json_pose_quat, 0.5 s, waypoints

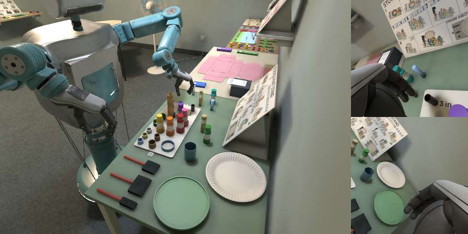R 485 -333 1074, 0 0 -100, 92 38 0, 41, tips 15 19 124, 21 75 126, 4 75 125. L 487 219 899, -1 1 -100, -67 -74 0, 43, tips 15 -18 125, 22 -76 125, 4 -76 126. Base. Camera 853 -592 1419, -37 71 -61, 89 45 -1
{"right": {"position": [0.485, -0.333, 1.074], "rotation": [0.000, -0.555, -0.832, 0.002], "gripper": 0.041, "thumb": [0.015, 0.019, 0.124], "index": [0.021, 0.075, 0.126], "middle": [0.004, 0.075, 0.125]}, "left": {"position": [0.487, 0.219, 0.899], "rotation": [0.003, -0.934, 0.357, 0.005], "gripper": 0.043, "thumb": [0.015, -0.018, 0.125], "index": [0.022, -0.076, 0.125], "middle": [0.004, -0.076, 0.126]}, "base": [0.000, 0.000, 0.000]}

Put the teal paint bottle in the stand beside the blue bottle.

{"right": {"middle": [0.004, 0.074, 0.125]}, "left": {"position": [0.598, 0.385, 0.886], "rotation": [0.001, -0.784, 0.621, 0.000], "gripper": 0.044}}
